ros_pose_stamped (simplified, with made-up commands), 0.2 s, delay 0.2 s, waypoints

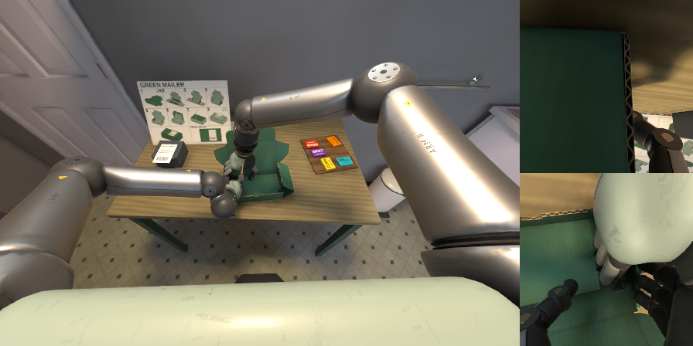R 537 68 880, 0 18 -98, -4 98 18, 70, tips 0 -44 145, 23 44 146, 0 43 146, -23 41 146. L 540 108 838, 77 4 -64, -5 100 1, 5, tips 0 17 145, 23 -8 146, 0 -6 144, -23 -5 144. Base. Camera 129 -2 1460, 59 -2 -80, -3 -100 0
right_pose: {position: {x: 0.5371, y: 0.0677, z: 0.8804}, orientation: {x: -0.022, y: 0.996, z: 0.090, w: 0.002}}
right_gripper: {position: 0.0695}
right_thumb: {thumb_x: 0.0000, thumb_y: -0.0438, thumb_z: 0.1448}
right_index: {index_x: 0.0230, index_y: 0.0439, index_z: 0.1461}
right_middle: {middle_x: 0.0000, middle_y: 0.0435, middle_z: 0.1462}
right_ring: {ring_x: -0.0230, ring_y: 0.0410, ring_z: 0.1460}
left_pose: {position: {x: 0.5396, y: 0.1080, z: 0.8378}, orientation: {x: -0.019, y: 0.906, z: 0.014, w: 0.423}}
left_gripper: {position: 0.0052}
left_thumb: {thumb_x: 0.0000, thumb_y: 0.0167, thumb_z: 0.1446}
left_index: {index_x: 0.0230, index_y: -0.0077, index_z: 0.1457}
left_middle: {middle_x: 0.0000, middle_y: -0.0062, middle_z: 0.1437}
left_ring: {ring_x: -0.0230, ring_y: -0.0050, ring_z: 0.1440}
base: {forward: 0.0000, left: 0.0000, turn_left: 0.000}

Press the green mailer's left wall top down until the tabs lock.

right_pose: {position: {x: 0.5364, y: 0.0670, z: 0.8834}, orientation: {x: -0.023, y: 0.997, z: 0.072, w: 0.009}}
right_gripper: {position: 0.0725}
right_thumb: {thumb_x: 0.0000, thumb_y: -0.0446, thumb_z: 0.1448}
right_index: {index_x: 0.0230, index_y: 0.0450, index_z: 0.1461}
right_middle: {middle_x: 0.0000, middle_y: 0.0439, middle_z: 0.1463}
right_ring: {ring_x: -0.0230, ring_y: 0.0430, ring_z: 0.1460}
left_pose: {position: {x: 0.5388, y: 0.1095, z: 0.8348}, orientation: {x: -0.021, y: 0.908, z: 0.012, w: 0.418}}
left_gripper: {position: 0.0010}
left_thumb: {thumb_x: 0.0000, thumb_y: 0.0099, thumb_z: 0.1424}
left_index: {index_x: 0.0230, index_y: -0.0055, index_z: 0.1445}
left_middle: {middle_x: 0.0000, middle_y: -0.0017, middle_z: 0.1416}
left_ring: {ring_x: -0.0230, ring_y: -0.0003, ring_z: 0.1417}
base: {forward: 0.0000, left: 0.0001, turn_left: 0.000}
